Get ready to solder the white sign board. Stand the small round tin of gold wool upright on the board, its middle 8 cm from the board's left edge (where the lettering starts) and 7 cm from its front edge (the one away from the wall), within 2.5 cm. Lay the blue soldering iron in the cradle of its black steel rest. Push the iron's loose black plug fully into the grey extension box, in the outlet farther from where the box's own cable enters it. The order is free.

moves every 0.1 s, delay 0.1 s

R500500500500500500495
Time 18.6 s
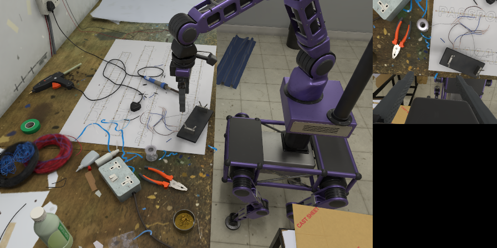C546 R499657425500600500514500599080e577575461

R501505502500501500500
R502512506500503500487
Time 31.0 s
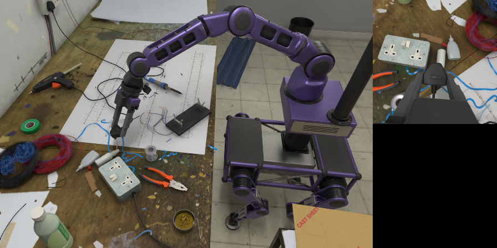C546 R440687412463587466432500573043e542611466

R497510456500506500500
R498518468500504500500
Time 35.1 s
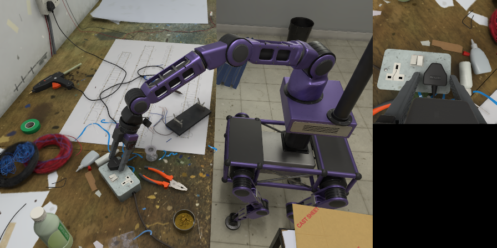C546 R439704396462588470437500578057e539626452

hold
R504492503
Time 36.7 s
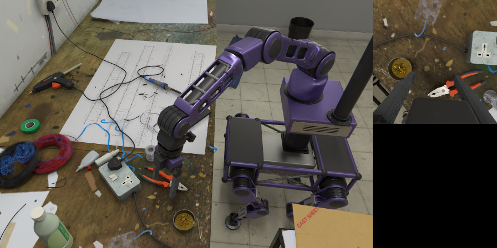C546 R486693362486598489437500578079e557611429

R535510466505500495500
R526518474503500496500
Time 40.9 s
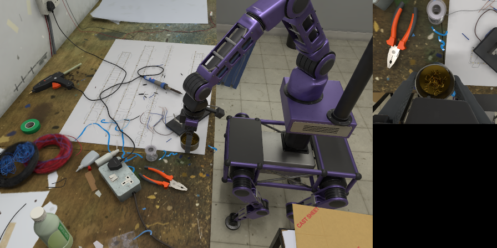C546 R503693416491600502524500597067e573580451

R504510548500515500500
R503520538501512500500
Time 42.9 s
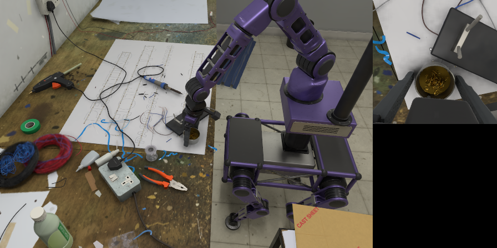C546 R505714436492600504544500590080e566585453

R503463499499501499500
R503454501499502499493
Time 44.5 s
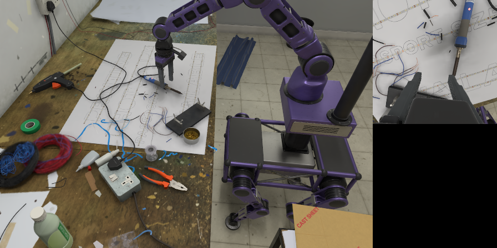C546 R478693500501600499557500582051e555592484

R477504548500502499500
R479509546499502499500
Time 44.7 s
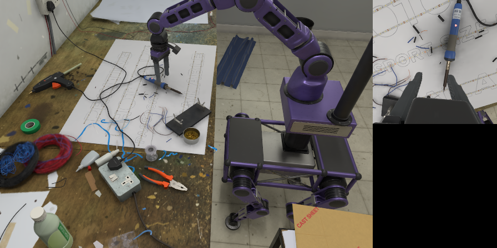C546 R473693510502600499558500581048e551598490

R483516538499502499500
R488522526500502500500
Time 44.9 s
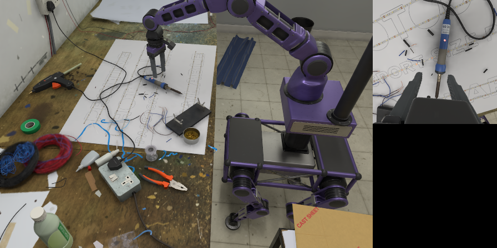C546 R469696519503600498560500580048e546606495

R494522512500501500500
R499517504500500500497
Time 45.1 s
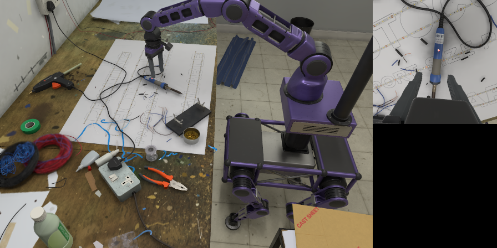C546 R467701522504600497560500580048e544610497

R500510500
hold
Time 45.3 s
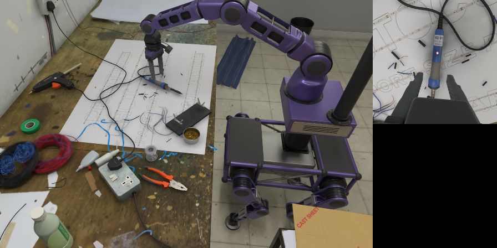C546 R467704522504600497560500580045e544611497

hold
hold
hold
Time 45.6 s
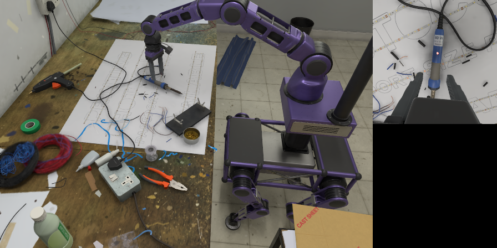C546 R467704522504600498560500580045e544611497

hold
R500508501
R500516502
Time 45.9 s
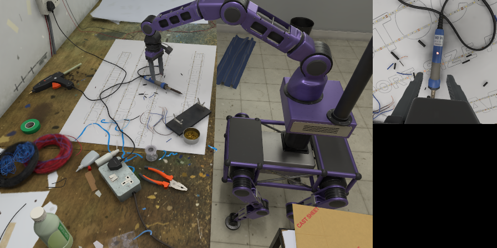C546 R467705522503600498560500580045e544612497

R500521501
R501521500
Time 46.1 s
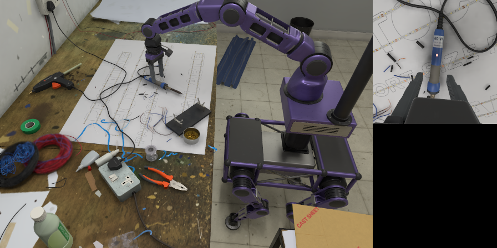C546 R467710523504600498560500580045e543614497

R501519500
R501515500
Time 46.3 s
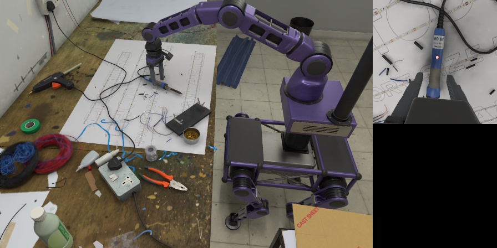C546 R468714523504600498560500580045e542616498

R500508500
hold
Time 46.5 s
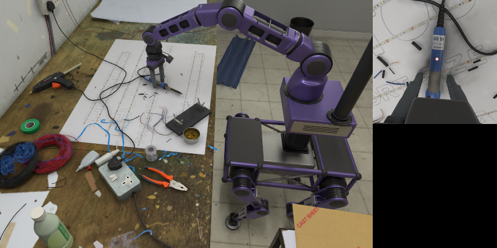C546 R468716523504600498560500580045e542617498

hold
R500500500500501500460
R500500500500501500460
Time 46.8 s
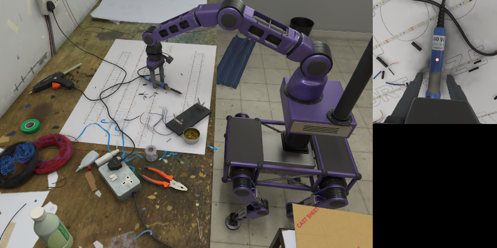C546 R468716523504600498560500580045e542617498

R500500500500500500462
hold
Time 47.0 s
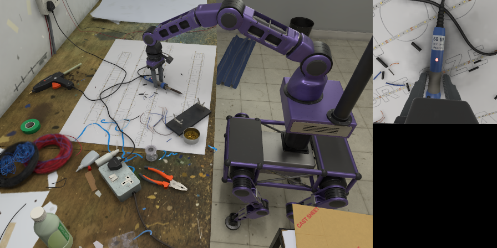C546 R468716523503600498561500579022e542617498

hold
hold
R500489500
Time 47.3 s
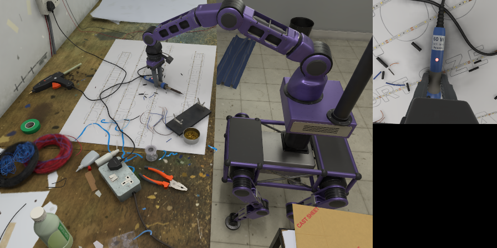C546 R468716523503600498561500580022e542617498

R500476500500499500500
R500461500500492501500
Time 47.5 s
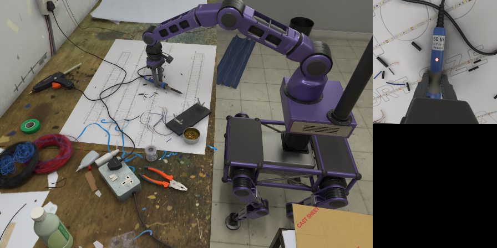C546 R468713523503600498561500580022e543614498

R501452499500484500500
R505453493500478500500
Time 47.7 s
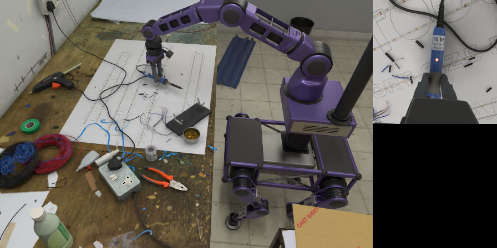C546 R468704523503600498554500584022e545609497

R510463484501475500500
R517476470501475501500
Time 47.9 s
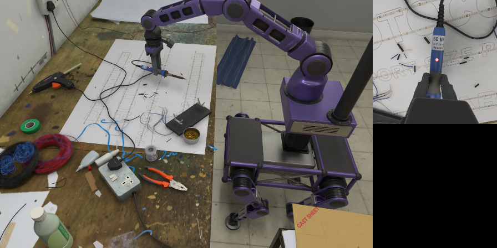C546 R469694521503600499538500592022e549603496

R523486459500476501500
R526494453500477500500
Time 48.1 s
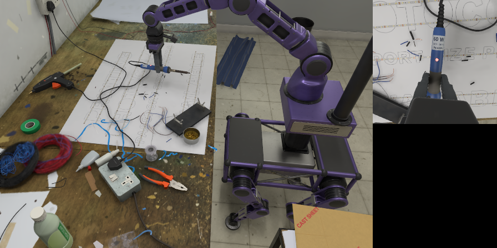C546 R473690513502600500520500598022e554595492

R527498452500477500500
R527500451500477500500
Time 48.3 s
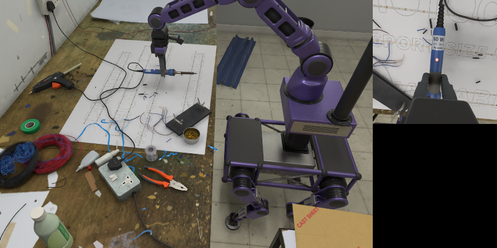C546 R479689503502600500503500600022e558589488

R528500452500477500500
R528500452500477500500
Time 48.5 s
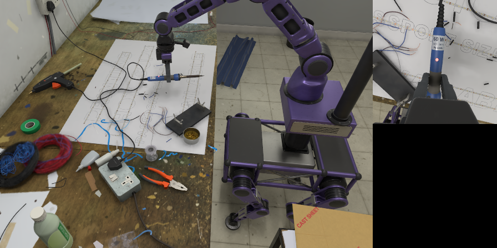C546 R485689492502600501485499599022e563584484

R527500452499477500500
R527502453499478500500
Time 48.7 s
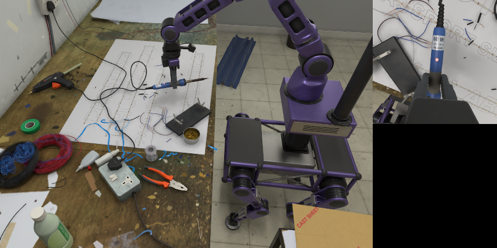C546 R491689482501600501468499595022e567580481

R526505454499478500500
R521511464500479501500
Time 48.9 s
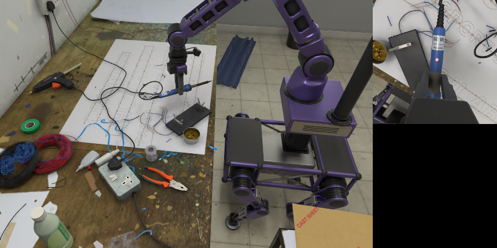C546 R497690471501600501453500588022e570578479

R514516476500480501500
R507517488499484500500
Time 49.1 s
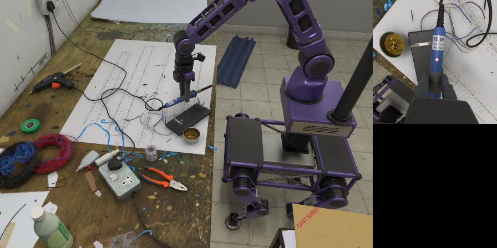C546 R501693464500600501440499580022e571577477

R502515495499490500500
R500509499e494504505
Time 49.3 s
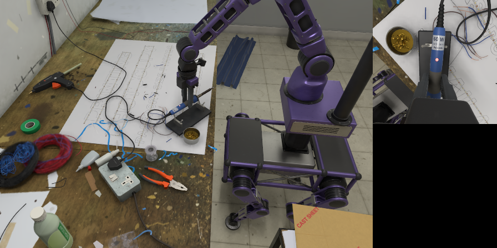C546 R502696462500600500431500573022e569579478

R500502500500499500500
hold
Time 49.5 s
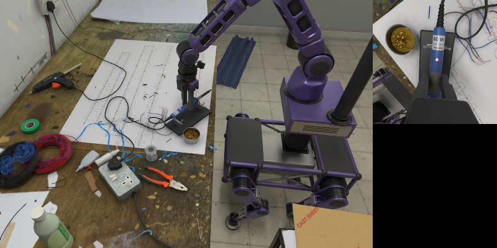C546 R502698462500600500430500571022e569579479

hold
hold
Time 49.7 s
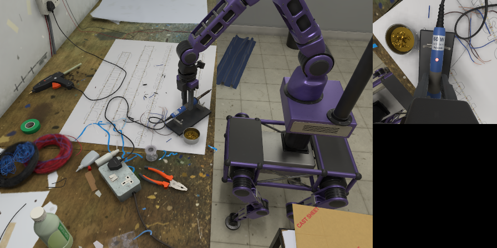C546 R502698462500600500430500571022e569579479

hold
hold
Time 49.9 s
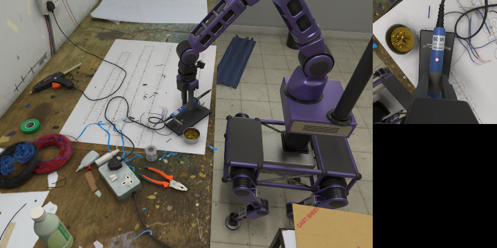C546 R502698462500600500430500571022e569579479

R500500500
hold
